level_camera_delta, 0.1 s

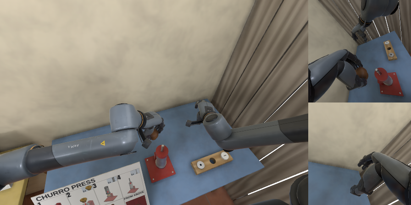R 221 562 436, 1 94 34, 18 -33 93, 67, tips 17 5 123, 27 88 125, 6 88 125, -13 40 67. L -1 512 300, 0 100 0, -69 0 -72, 35, tips 17 -19 124, 26 -70 125, 6 -71 125, -14 -43 56. Base. Camera 1696, 0 74 68, 100 0 0

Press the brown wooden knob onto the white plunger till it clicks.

R500500500500500500501t500500500i500501500m500500500r500500500 L538514482500501499485t503471492i499514496m500515495r500500500 B500500500
